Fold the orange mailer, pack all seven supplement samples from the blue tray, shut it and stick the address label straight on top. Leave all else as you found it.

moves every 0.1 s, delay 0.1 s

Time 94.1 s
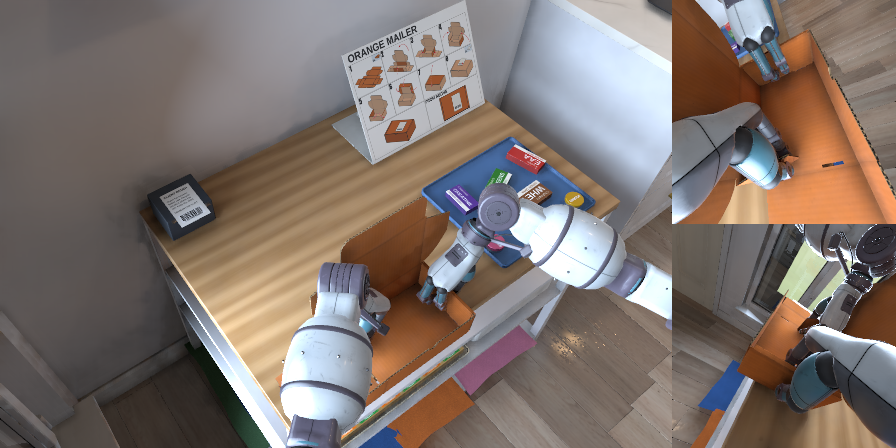C552 R558789424500600500418500443004t523546651i532568655m506571651e675752392 L512792401481595475442468425000t523458653i530439654m506440652e489729286

R500504500500499500500
hold
Rt502523491i497482492
R500504500500500499500t501508498i499494498m500499500
R499505500501500498500t500499500i501500500m500501500
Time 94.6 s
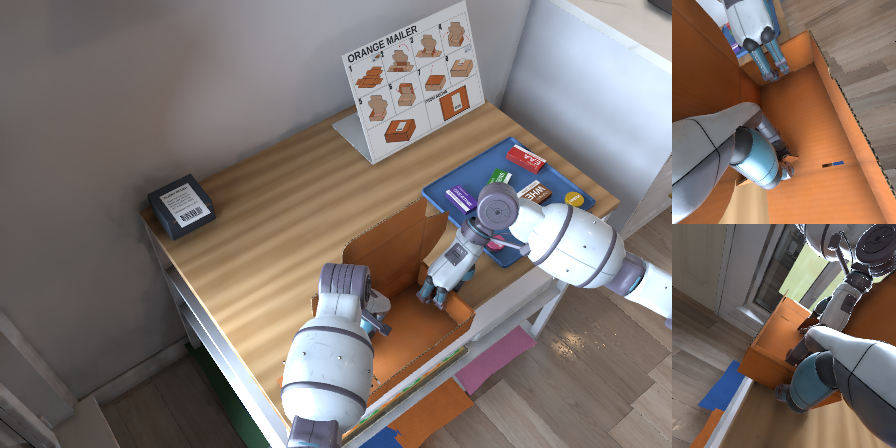C552 R558789424500600500418500443004t522546651i532568655m506571651e675752392 L512792401481595475443468424000t523458653i530439654m506440652e489728286

R499505501501501498500i501500500 L500504500
R499505501501501498500i500501500m500501500
R499504501501501498500t500500499m500502500
R499503501501501498500t500498499i500503499m500503500
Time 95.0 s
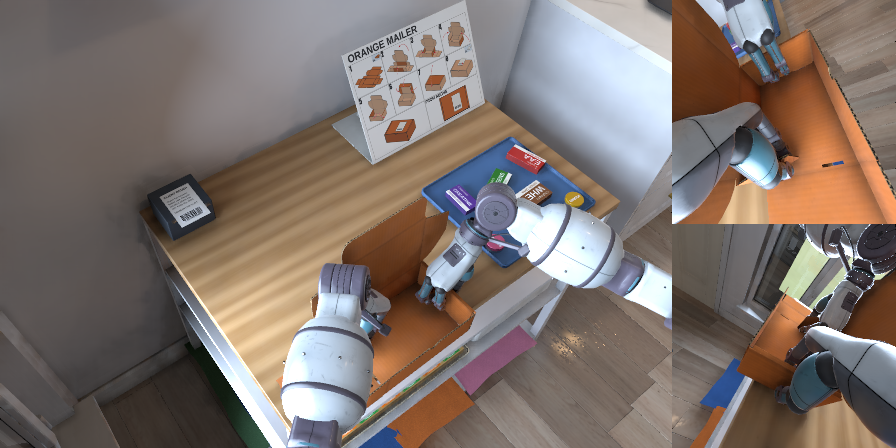C552 R558790424502600501417502444008t523543652i532570655m506572651e674752392 L512792401481595475443468424000t523458653i530439654m506440652e489728286

R499503501501501498500t499492500i500508499m500508501
R499503501t499487501i500518499m500513502
R497502499500501499500t499486502i498516500m500515503
R496502497t500488502i498513500m500515502
